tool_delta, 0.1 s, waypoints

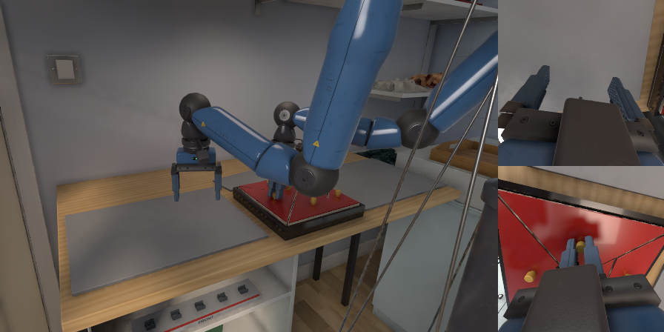R 88 377 839, -10 99 -12, -80 0 60, 15. L -123 352 758, 0 100 0, 99 0 13, 94. Base. Camera 438, 1 33 94, 100 -3 0

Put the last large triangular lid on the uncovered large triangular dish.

R500499500500500501511 L500501500500500500500 B500500500
